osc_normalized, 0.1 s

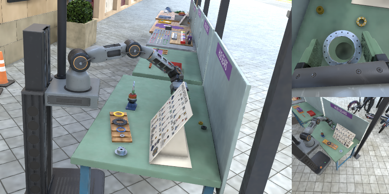R 682 11 951, 17 -77 -61, -97 -23 1, 79. Base. Camera 227 -1645 1617, 13 92 -37, 99 -9 11

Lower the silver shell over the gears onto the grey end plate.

[-0.103, 0.016, 0.092, 0.000, 0.000, 0.000, -0.48, 0.000, 0.000, 0.000]
